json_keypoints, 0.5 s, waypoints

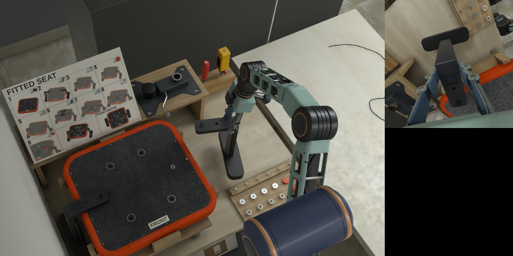R 547 -108 316, 6 16 -98, -95 32 -1, 47. Base. Camera -265 526 1865, 46 -27 -84, -47 -88 3
{"arm": {"points": [539.8, -128.1, 434.0, 579.0, -119.0, 316.1, 515.1, -97.7, 315.7]}, "base": [0.0, 0.0, 0.000]}

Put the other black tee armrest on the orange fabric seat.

{"arm": {"points": [517.4, -32.7, 411.4, 543.7, -11.8, 293.2, 490.0, -11.1, 293.5]}, "base": [0.1, -0.2, -0.001]}
